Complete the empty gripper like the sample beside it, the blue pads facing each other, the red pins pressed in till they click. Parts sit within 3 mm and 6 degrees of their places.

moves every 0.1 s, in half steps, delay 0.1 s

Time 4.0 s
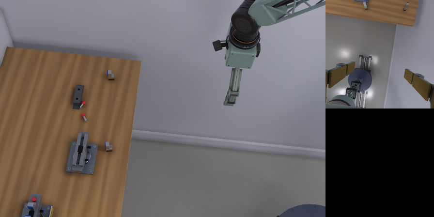C560 R578838470500600500508500600176e640663427

hold
B504500500
B514500500
B527500500
B541500500
B551500499
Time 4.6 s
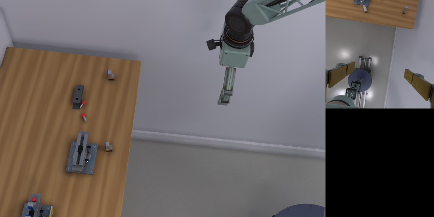C560 R573838470499600500508500600176e635662428

B558500499
B560500500
B558500500
B553500499
B545500499
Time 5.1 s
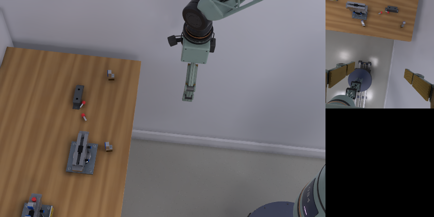C560 R543838473500600500508500600176e605663430

B534500500
B520500500
hold
hold
hold
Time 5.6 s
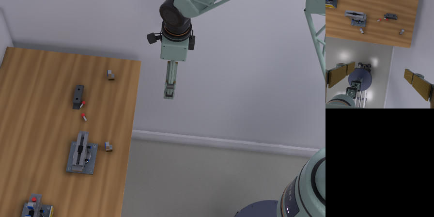C560 R528838474501600500508500600176e590663431

hold
hold
hold
R491504506500500500460
R479510515500498500460
R461522528500496500460
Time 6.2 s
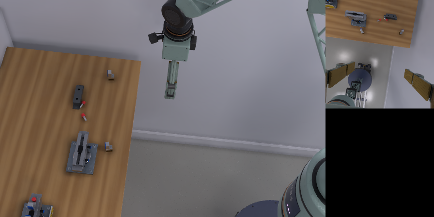C560 R528838474500600500508500600176e590663432

R445534538500496500460
R430544549500496500460
R425552552500496502460
R423556555502494502460
R423558553503494504460
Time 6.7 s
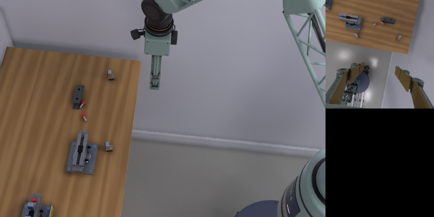C560 R515846483501600499505501600120e577675441

R423560553503494504460
R425562552503494504460
R425564552503494505500
R425564552503494505500
R429564551503494505500
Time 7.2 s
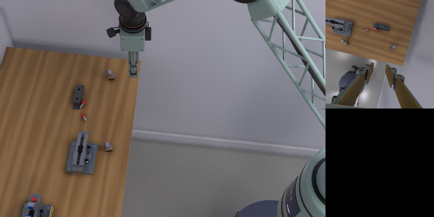C560 R494863499502600498499502600044e560695453

R428566549505494505500
R432568547505496505500
R436566544503496505500
R448560537503496505500
R462550526503496505500
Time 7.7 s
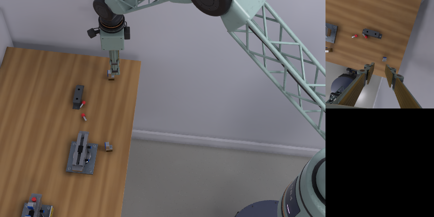C560 R476881512502600498494502600044e547719462

R478536513
R491526506
R498514500
R500506500
hold
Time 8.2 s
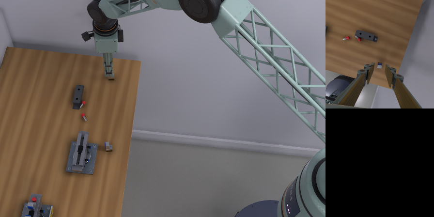C560 R471890515501600499492501600044e543728465

hold
hold
hold
R500510500
R502524500
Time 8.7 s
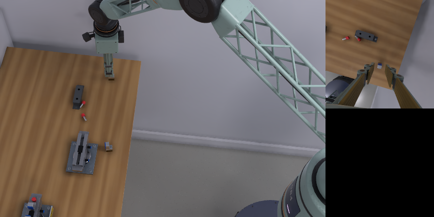C560 R471890515500600500492500600044e544728465

R502538500
R502540500502500500500
R502530500
R500520500502500502492
R500510502
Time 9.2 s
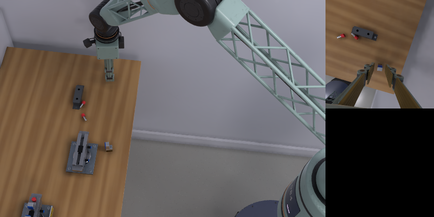C560 R471898515501600500492500600044e542733466

R500506500
hold
hold
R500500500500500500464
hold
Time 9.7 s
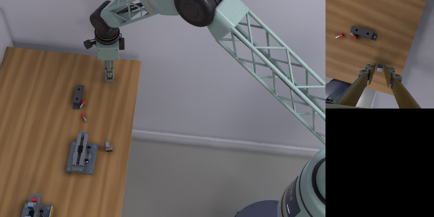C560 R471899515500600501492499600033e541733466

hold
hold
hold
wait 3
R500488500
R499474494500502500500
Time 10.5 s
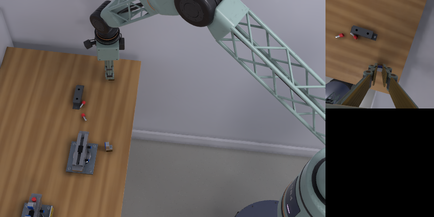C560 R471899515500600501492499600017e541733466

R497458476500512500500
R493452455500522500500
R487452435500530498500
R484458422498536498500
R483466416498538498500
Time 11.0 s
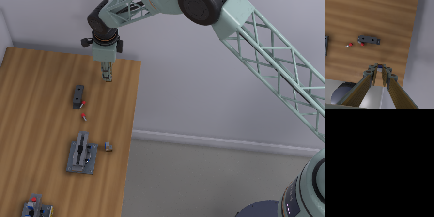C560 R469888505499600502510499599017e542724459

R485470415498538498500
R485472415498538498500
R484476413498538498500
R482476412498538498500
R482480412498538498500
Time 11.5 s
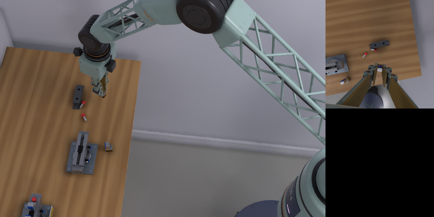C560 R465882485499600502541499591017e540714445

R482482414496538499500
R484482411496538501500
R484484411498538500500
R483486409498538500500
R482486412498538498500
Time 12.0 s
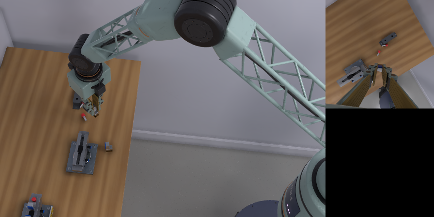C560 R460877459500600502573499568017e538708430

R482486412498538498500
R481490410498538500500
R484494411498536500500
R484494411498538500500
R483496409498538500500
